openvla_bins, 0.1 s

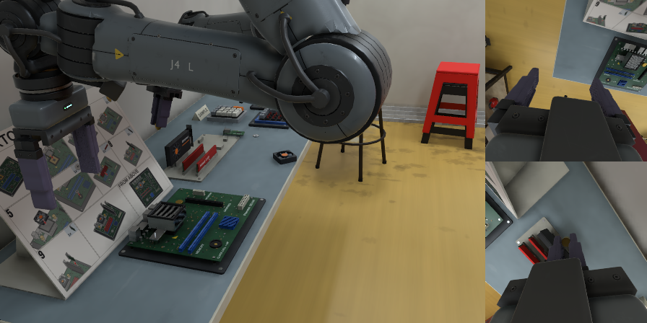R -223 -106 1255, -20 96 21, -68 -29 67, 15. L -238 26 643, 5 90 43, 27 -42 86, 94. Base. Camera 550, -5 -90 -42

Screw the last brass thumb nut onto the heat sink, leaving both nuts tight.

129 134 111 127 104 117 26 128 128 128 128 128 128 255 128 128 128
